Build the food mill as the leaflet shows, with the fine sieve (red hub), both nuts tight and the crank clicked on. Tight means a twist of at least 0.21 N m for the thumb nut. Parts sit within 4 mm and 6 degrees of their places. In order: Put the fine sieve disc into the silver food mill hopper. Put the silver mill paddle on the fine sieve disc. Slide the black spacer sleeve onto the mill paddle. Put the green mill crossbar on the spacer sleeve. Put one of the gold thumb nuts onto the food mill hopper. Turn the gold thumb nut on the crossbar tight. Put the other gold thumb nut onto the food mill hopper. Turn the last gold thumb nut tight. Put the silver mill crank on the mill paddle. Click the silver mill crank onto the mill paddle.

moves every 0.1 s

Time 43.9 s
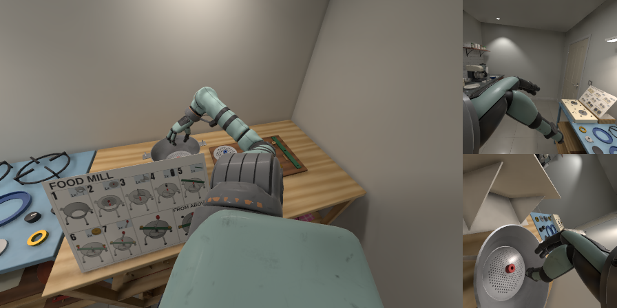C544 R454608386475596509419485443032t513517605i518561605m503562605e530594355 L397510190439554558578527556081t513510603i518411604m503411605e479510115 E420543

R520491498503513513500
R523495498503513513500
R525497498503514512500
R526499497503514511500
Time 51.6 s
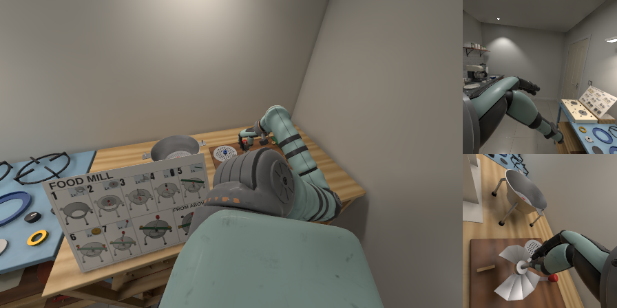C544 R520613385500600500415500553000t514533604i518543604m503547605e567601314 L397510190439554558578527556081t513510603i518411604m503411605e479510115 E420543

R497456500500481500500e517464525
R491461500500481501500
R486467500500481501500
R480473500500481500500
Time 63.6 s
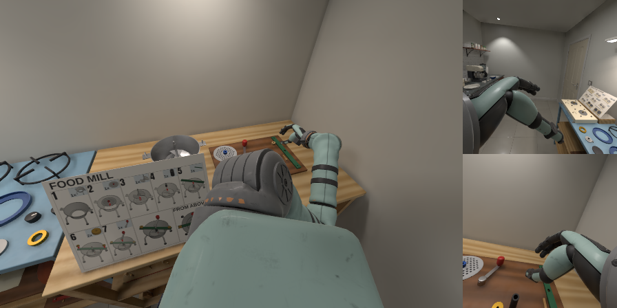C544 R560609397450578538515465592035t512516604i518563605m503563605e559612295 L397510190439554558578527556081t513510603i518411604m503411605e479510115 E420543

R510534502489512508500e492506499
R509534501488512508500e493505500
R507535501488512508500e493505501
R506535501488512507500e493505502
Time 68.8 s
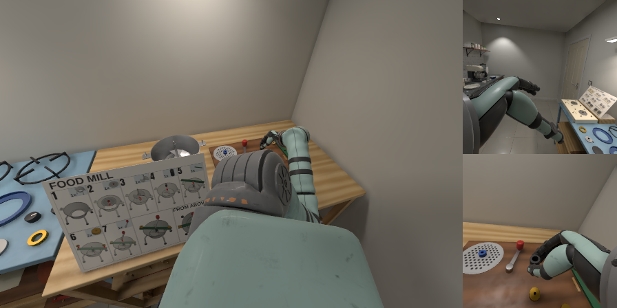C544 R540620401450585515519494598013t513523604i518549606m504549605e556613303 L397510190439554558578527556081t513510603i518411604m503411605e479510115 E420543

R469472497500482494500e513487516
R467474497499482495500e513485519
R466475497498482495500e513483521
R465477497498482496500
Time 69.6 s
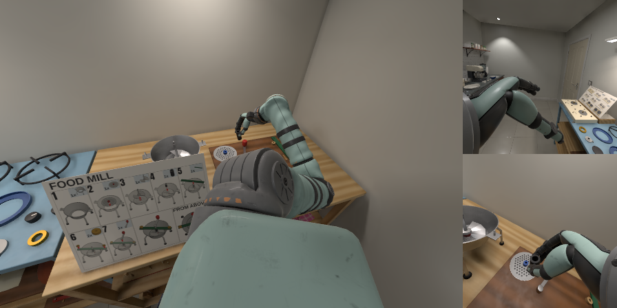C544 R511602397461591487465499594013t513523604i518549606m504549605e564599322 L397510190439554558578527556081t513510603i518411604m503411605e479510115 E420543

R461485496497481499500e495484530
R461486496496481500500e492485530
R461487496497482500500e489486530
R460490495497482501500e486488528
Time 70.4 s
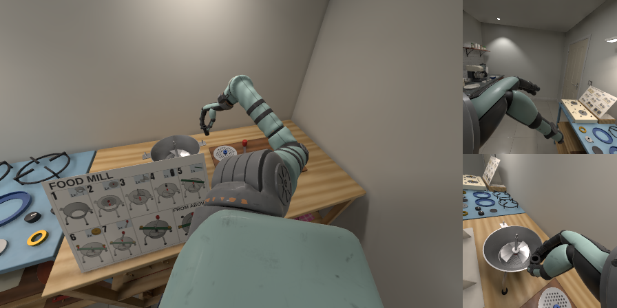C544 R477594392474587458421506561013t513523604i518549606m504549605e552588347 L397510190439554558578527556081t513510603i518411604m503411605e479510115 E420543

R460497495495483504500
R460498495495483505500
R459499494495484505500
R459501494495485506500e462501516
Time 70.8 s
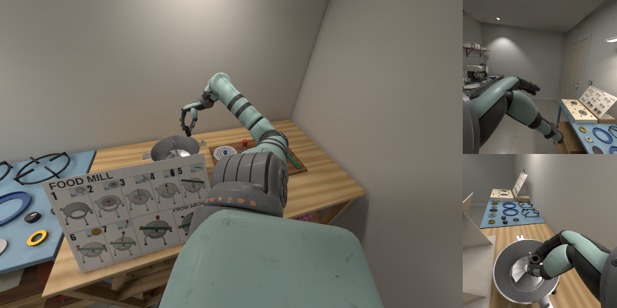C544 R459594389482582445407504538013t513523604i518549606m504549605e539585357 L397510190439554558578527556081t513510603i518411604m503411605e479510115 E420543

R461503495495486506500e460504513
R467505495496489505500
R476506496497493504500
R488503497498496502500
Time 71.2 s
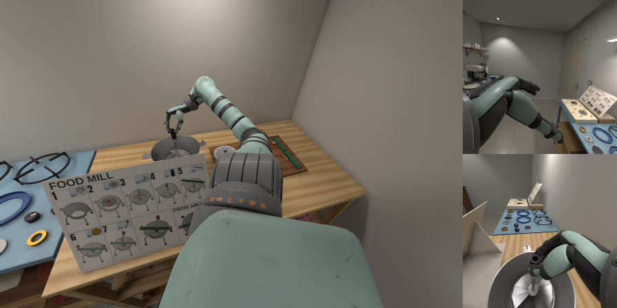C544 R447597388486577437403500523013t513523604i518549606m504549605e525586361 L397510190439555558578527556081t513510603i518411604m503411605e479510115 E420543

R497500498500499501500
Rt501506499m499500500
Rt501505499i500494498
hold
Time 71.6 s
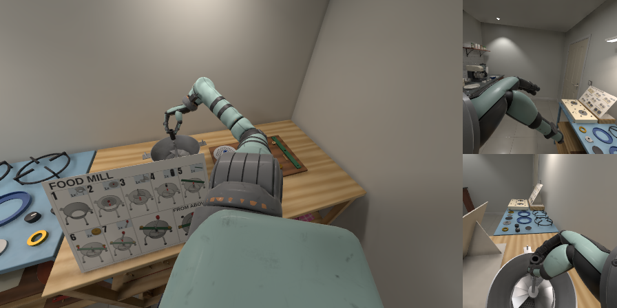C544 R446597388485577438403500523014t513523605i518548606m503550605e523587361 L397510190439554558578527556081t513510603i518411604m503411605e479510115 E420543

hold
hold
R501498498m501499499
Ri499495498
Rt501505499
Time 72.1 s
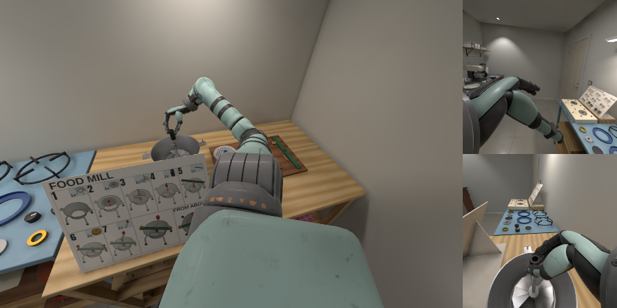C544 R447597387485577438403500523013t513523605i518548606m504549605e524587361 L397510190439554558578527556081t513510603i518411604m503411605e479510115 E420543

hold
Rt501506499
R500502499
R499508499
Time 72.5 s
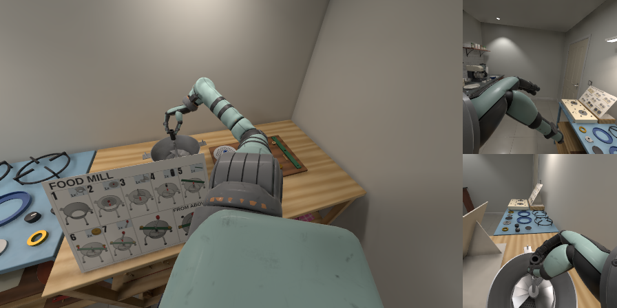C544 R447598387485577438403500523014t513523605i518548606m504549605e524587361 L397510190439554558578527556081t513510603i518411604m503411605e479510115 E420543

R499512500
R499514500
R500512499
R500508499
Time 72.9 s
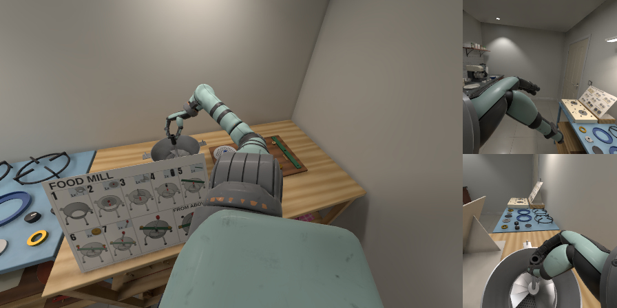C544 R446604387485577437403500523014t513523605i518548606m504549605e523590359 L397510190439554558578527556081t513510603i518411604m503411605e479510115 E420543

R501505499
hold
hold
R500498499
hold
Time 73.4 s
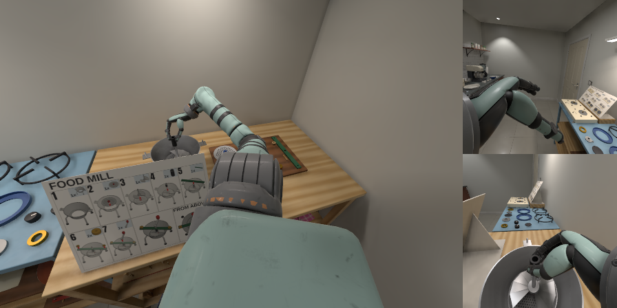C544 R446606388485577438403500523014t513523605i518548606m504549605e523591359 L397510190439554558578527556081t513510603i518411604m503411605e479510115 E420543

R500501499500500499500
R500506499501500499500
R500510499
R500512499
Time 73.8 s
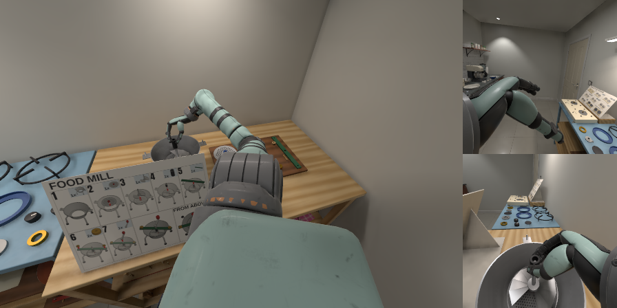C544 R446609388486577438403500523014t513523605i518548606m504549605e522592358 L397510190439554558578527556081t513510603i518411604m503411605e479510115 E420543

R500513499
R500513499
R500512499
R501512499
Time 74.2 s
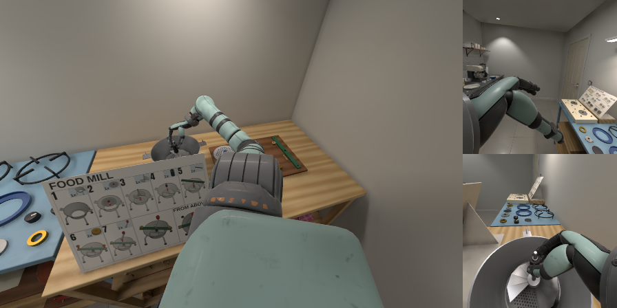C544 R446616387486577438403500523014t513523605i518548606m504549605e521595356 L397510190439554558578527556081t513510603i518411604m503411605e479510115 E420543

R501512499
R500511499e495508495
R500510499
R500507499
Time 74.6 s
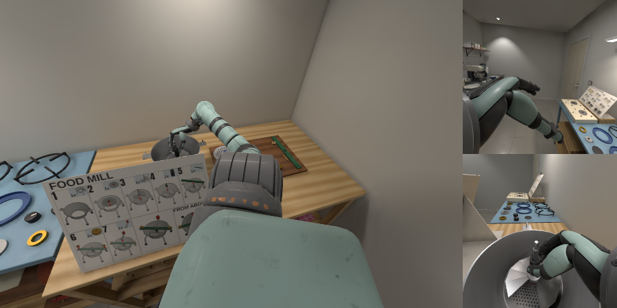C544 R446621387486577438403500523014t513523605i518548606m504549605e520598355 L397510190439554558578527556081t513510603i518411604m503411605e479510115 E420543

R500504499
hold
hold
hold
Rt501503499i500497499
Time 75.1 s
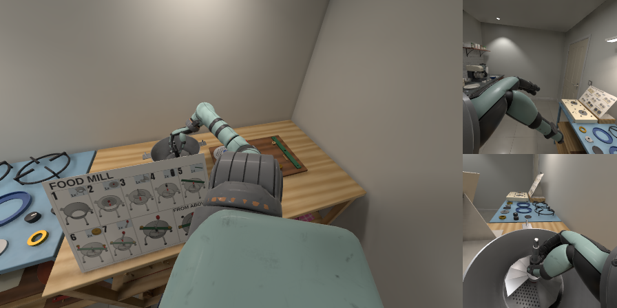C544 R446622387486577438403500523014t513523605i518548606m504549605e519599354 L397510190439554558578527556081t513510603i518411604m503411605e479510115 E420543

Rt501500500i500499500
Rt500499500i500501500m500501500
Rt500498500i500502500m500502500
Rt500498500i500502500m500503500
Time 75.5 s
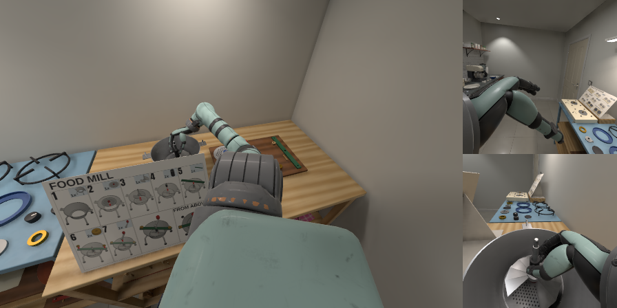C544 R446622387486577438403500523017t513521605i518550606m504551605e520599354 L397510190439554558578527556081t513510603i518411604m503411605e479510115 E420543

Rt500497500i500503500m500504500
Rt500493500i500512500m500510501
Rt500491500i500514500m500512501
Rt500495499i500511499m500510500
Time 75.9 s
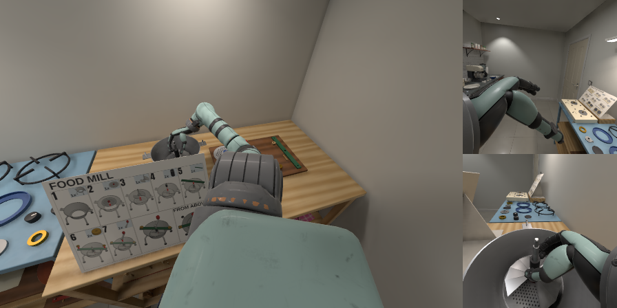C544 R446622387486577438403500523036t513513605i518562606m504561606e520599354 L397510190439554558578527556081t513510603i518411604m503411605e479510115 E420543

Rt500499500
hold
hold
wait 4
R501494500
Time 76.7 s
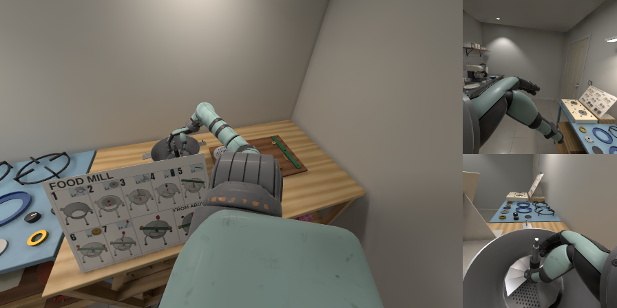C544 R446622387486577438403500523039t513514605i518565605m504565605e520599354 L397510190439554558578527556081t513510603i518411604m503411605e479510115 E420543

R501485500501500500500
R502474499503501498500
R504463499506502496500
R507461499509503494500
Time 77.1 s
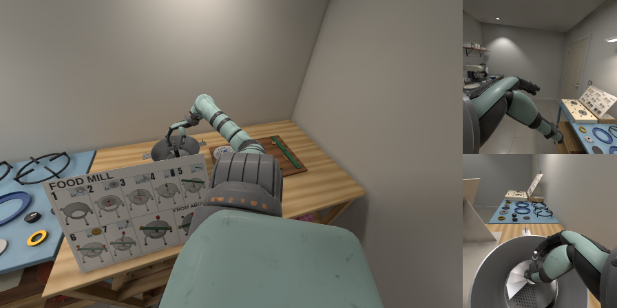C544 R447612388487581443403502524039t513514605i518565605m504565605e523594357 L397510190439554558578527556081t513510603i518411604m503411605e479510115 E420543

R509466499512504491500
R510472500514505490500e515481506
R510479500515505491500
R511484500515505491500
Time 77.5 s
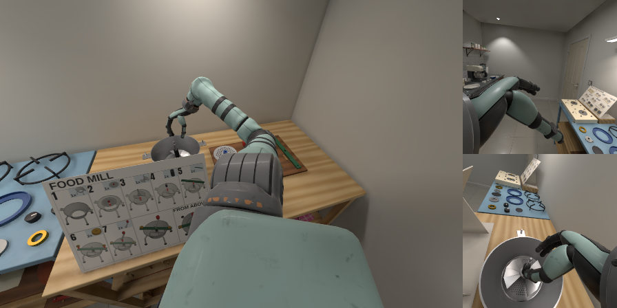C544 R451601389496592461406509533039t513514605i518565605m504565605e530585360 L397510190439554558578527556081t513510603i518411604m503411605e479510115 E420543

R512487501515506491500
R514489501514506491500
R516491501514507490500
R518492502514508490500
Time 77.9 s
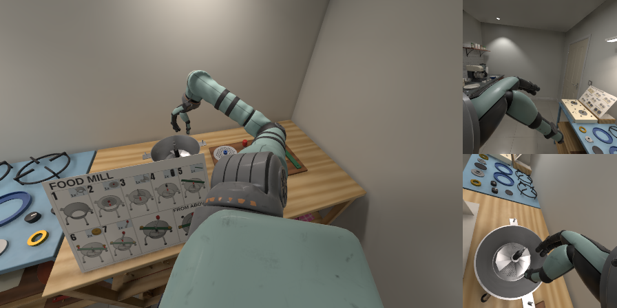C544 R458597390507598483412514545039t513514605i518565605m504565605e537579360 L397510190439554558578527556081t513510603i518411604m503411605e479510115 E420543

R520494503513509490500
R521495504512510490500e513489498
R523496504512511490500e513491497
R525497505512511490500e512490497
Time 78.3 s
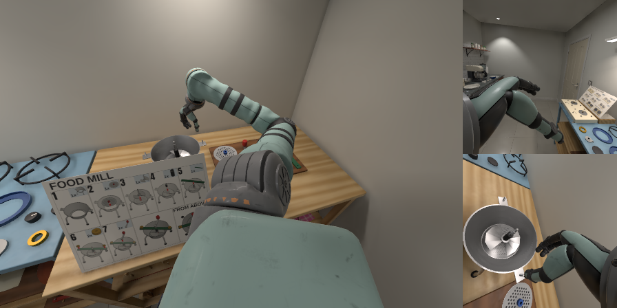C544 R468595393520598500422516561039t513514605i518565605m504565605e543574359 L397510190439554558578527556081t513510603i518411604m503411605e479510115 E420543

R526497505511511490500
R527498505511512491500
R528500506512512491500
R529500507512512491500
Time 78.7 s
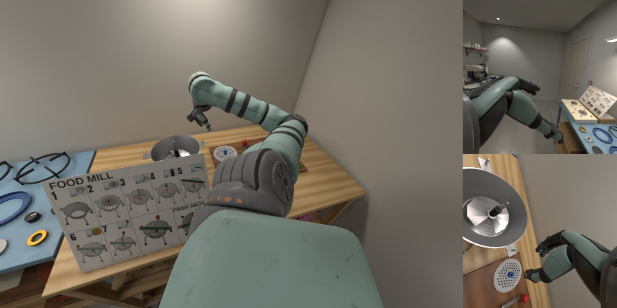C544 R479595396532594511434514574039t513514605i518565605m504565605e550570357 L397510190439554558578527556081t513510603i518411604m503411605e479510115 E420543

R530500507511513491500
R532501507511513492500
R533502507512513494500e514503489
R534502508513513495500
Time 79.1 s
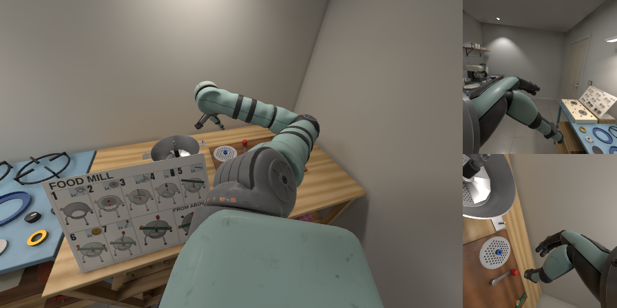C544 R495596400547586521454504588039t513514605i518565605m504565605e556569353 L397510190439554558578527556081t513510603i518411604m503411605e479510115 E420543

R536501508513513495500e514508486
R538502509512514497500e513520482
R539502509512514499500e513523479
R540503510512515500500e515515479
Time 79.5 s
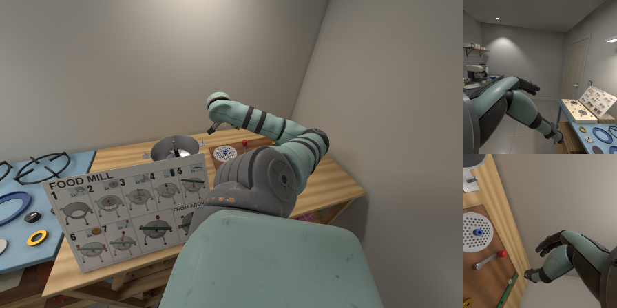C544 R512596404555580525473488595039t513514605i518565605m504565605e562576345 L397510190439554558578527556081t513510603i518411604m503411605e479510115 E420543

R541503510512515501500e513516478
R541503510511515503500e510520477
R542503511510515505500
R542503511509515506500
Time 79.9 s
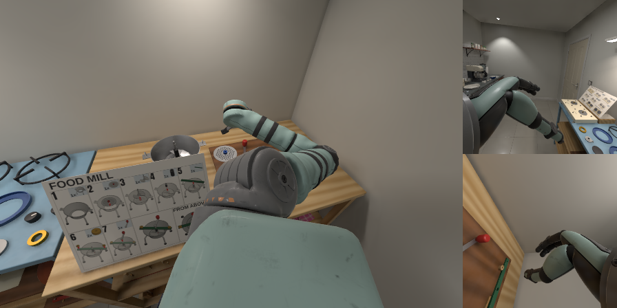C544 R530598409556579525496472596039t513514605i518565605m504565605e568582335 L397510190439554558578527556081t513510603i518411604m503411605e479510115 E420543

R542502511509515506500e507511482
R540503510508515508500e502517483
R538505509507515509500
R535508509507515509500
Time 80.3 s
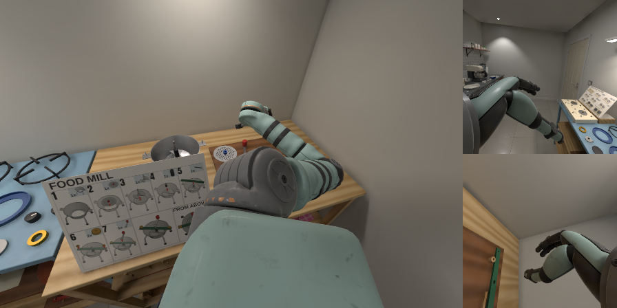C544 R548600413552582522522462590039t513514605i518565605m504565605e569588329 L397510190439554558578527556081t513510603i518411604m503411605e479510115 E420543

R533510509507515509500
R530512508507514509500
R527514507507514510500e497508496
R524517506507514510500e495509498
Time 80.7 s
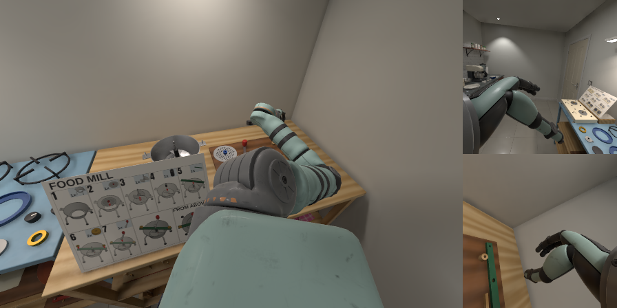C544 R562606417544587520547458578039t513514605i518565605m504565605e568592326 L397510190439554558578527556081t513510603i518411604m503411605e479510115 E420543

R521519505507514510500e492511499
R519520505506514511500e491511500
R518522505506514511500e490511502
R516524504506514511500e489512502
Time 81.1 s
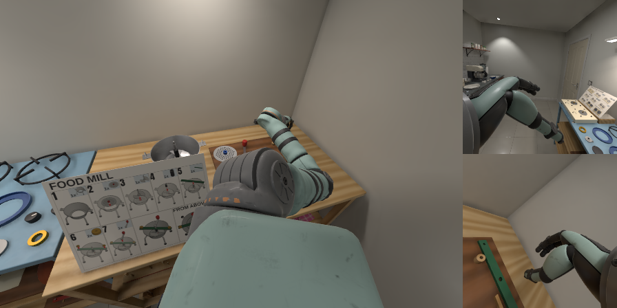C544 R571616420534592520569462562039t513514605i518565605m504565605e564596326 L397510190439554558578527556081t513510603i518411604m503411605e479510115 E420543

R514525503505514511500e489511503
R512526502505514512500e488510504
R511527502505514512500e488509504
R509526502504512511500
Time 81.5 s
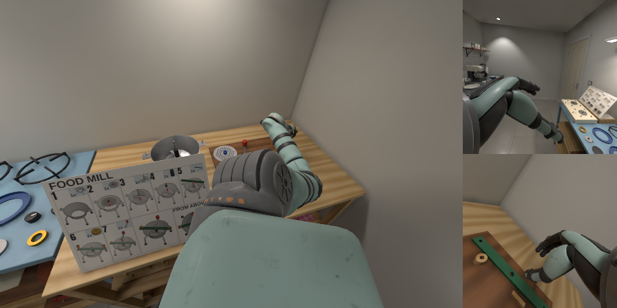C544 R576629421521596521586472542039t513514605i518565605m504565605e559601328 L397510190439554558578527556081t513510603i518411604m503411605e479510115 E420543

R507524501503510509500
R504516500502508507500
R500506499
hold
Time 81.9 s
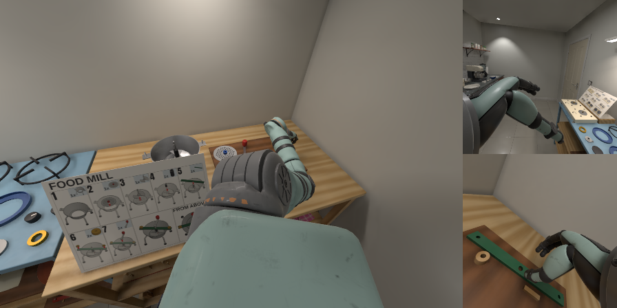C544 R578637421513597522593480531039t513514605i518565605m504565605e556603329 L397510190439554558578527556081t513510603i518411604m503411605e479510115 E420543

hold
hold
hold
R500498500
R499497500
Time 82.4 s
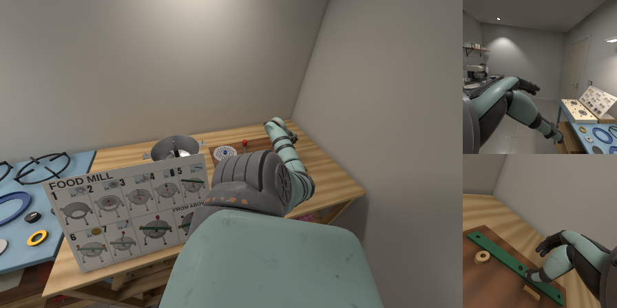C544 R578637421513597522593480531039t513514605i518565605m504565605e556603329 L397510190439554558578527556081t513510603i518411604m503411605e479510115 E420543

R499497500
R499498500
hold
hold
R501503502496500502500
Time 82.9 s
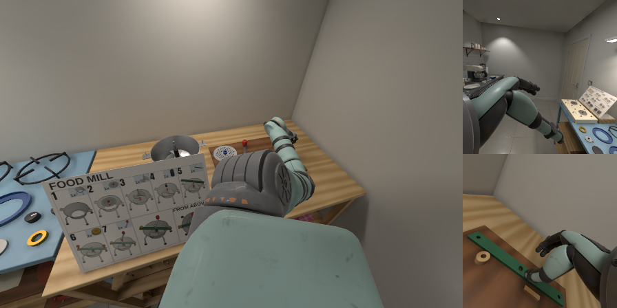C544 R578637422513597521593481531039t513514605i518565605m504565605e556603330 L397510190439554558578527556081t513510603i518411604m503411605e479510115 E420543

R503509504492500504500
R504514506490500506500
R503518507489500506500
R502519505491500505500
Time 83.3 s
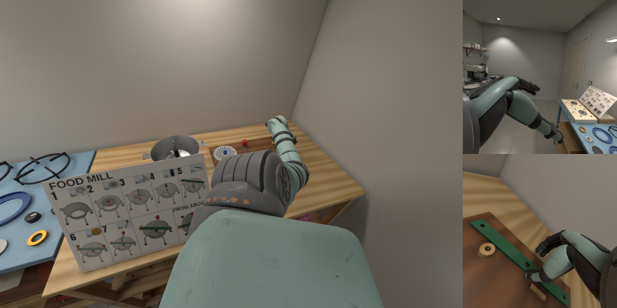C544 R580644424505600505594494533039t513514605i518565605m504565605e553599337 L397510190439554558578527556081t513510603i518411604m503411605e479510115 E420543

R502517503494500504500
R501513502497500502500
R500509500
R500504499500500500500
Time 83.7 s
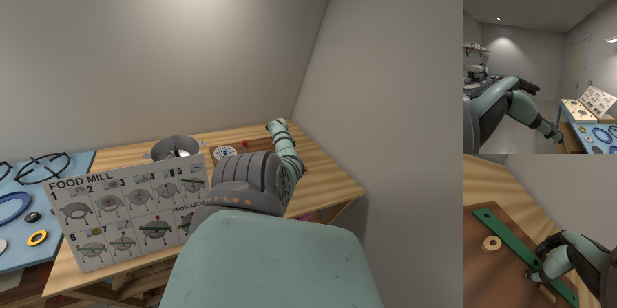C544 R581650425502600501594498534039t513514605i518565605m504565605e550597342 L397510190439554558578527556081t513510603i518411604m503411605e479510115 E420543

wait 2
Rt498500499
Rt499504499i500498500m500498500
Rt499506500i500495500m500496500
Rt499505500m500496500
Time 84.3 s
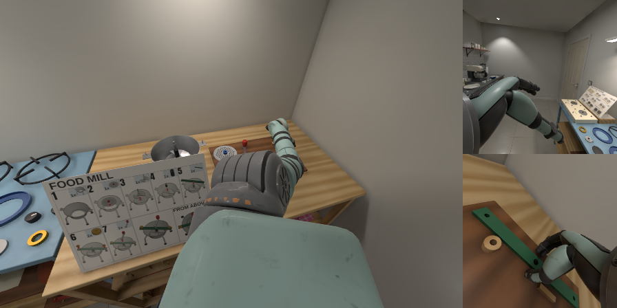C544 R581650425501600501594498533036t513515604i518563605m504563605e550597342 L397510190439554558578527556081t513510603i518411604m503411605e479510115 E420543

Rt500505500i500496500m500496500
Rt500505500i500496500m500496500
Ri500496500m500496500
Rt500505500i500496500m500496500
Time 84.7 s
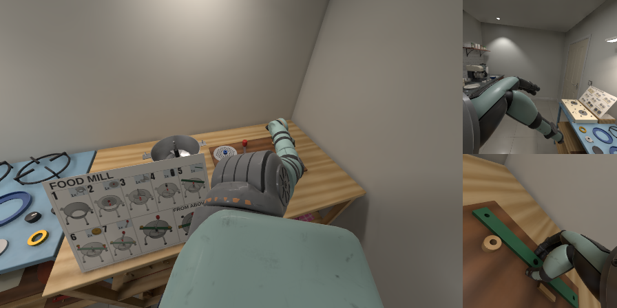C544 R581650425501600501594498533027t513518605i518558605m504558605e550597342 L397510190439554558578527556081t513510603i518411604m503411605e479510115 E420543

Rt500505500i500496500m500496500
Rt499506500i500496500m500496500
Rt499506500i500495500m500495500
Rt500503499i500499500m499500500
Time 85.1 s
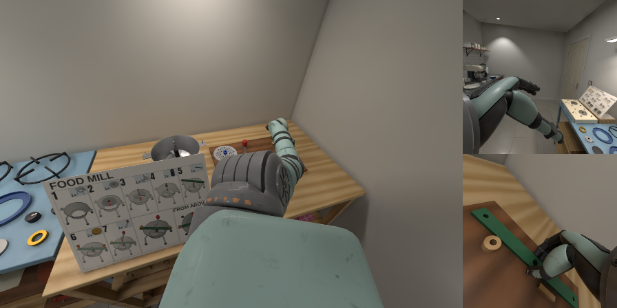C544 R581650425501600501594498533021t513520605i518554606m504554606e550597342 L397510190439554558578527556081t513510603i518411604m503411605e479510115 E420543

Rt500508498i500497499m500499499
Rt501513497i499494498m500498499
Rt501516495i499492497m500496498
Rt501515496
Rt501515496i500491497m500495498
R500499500
R500495500
R500491500
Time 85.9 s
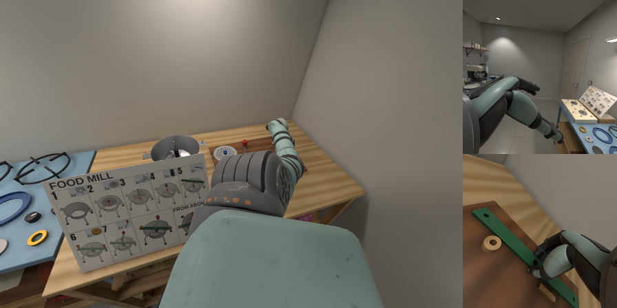C544 R581650425501600501594498533019t513522604i518553605m503554605e550597342 L397510190439554558578527556081t513510603i518411604m503411605e479510115 E420543

R500486499
R499483499
R499486499
hold
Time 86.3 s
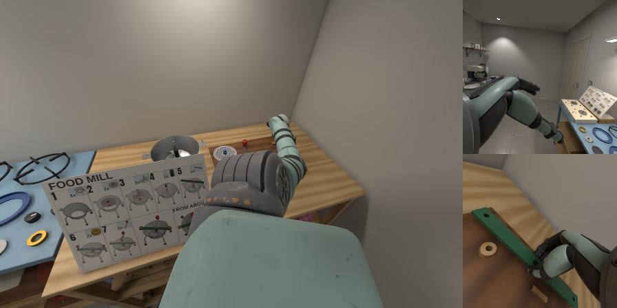C544 R581645425502600501594498533019t513522604i518553605m503554605e551596341 L397510190439554558578527556081t513510603i518411604m503411605e479510115 E420543

R499497499
hold
Re503497501
Re510490501
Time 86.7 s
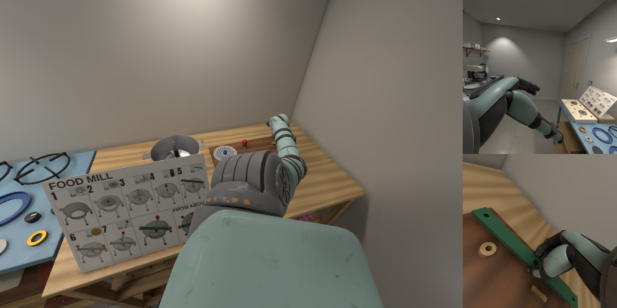C544 R581645424502600501594498533019t513522604i518553605m503554605e552596341 L397510190439554558578527556081t513510603i518411604m503411605e479510115 E420543

Re514484502
R499497499e515480503
Re514478504
Re511482504
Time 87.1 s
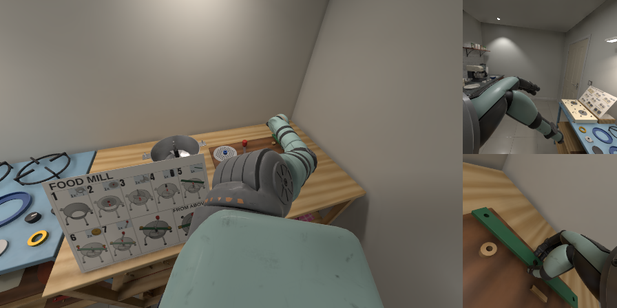C544 R580645425502600501594498533019t513522604i518553605m503554605e557588342 L397510190439554558578527556081t513510603i518411604m503411605e479510115 E420543

hold
hold
hold
hold
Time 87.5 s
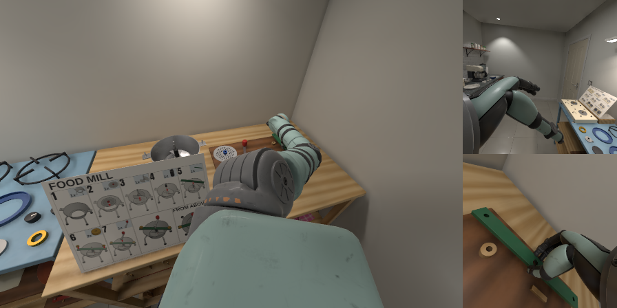C544 R580645425502600501594498533019t513522604i518553605m503554605e559585343 L397510190439554558578527556081t513510603i518411604m503411605e479510115 E420543

R500486499
R500473499
R499461499500496500500
R499452499499492500500
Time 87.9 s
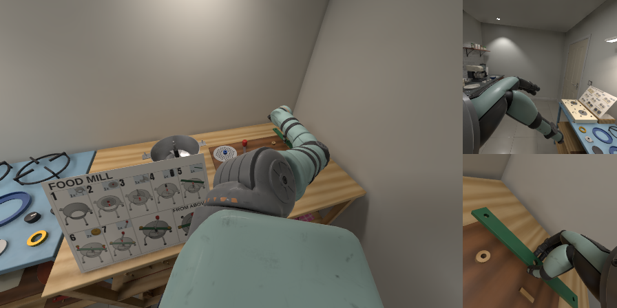C544 R581633425502600501593498537019t513522604i518553605m503554605e563582341 L397510190439554558578527556081t513510603i518411604m503411605e479510115 E420543

R499446499499488500500
R495445498500486500500e514488491
R485451495500484500500e507503490
R473459492500482500500e502512491
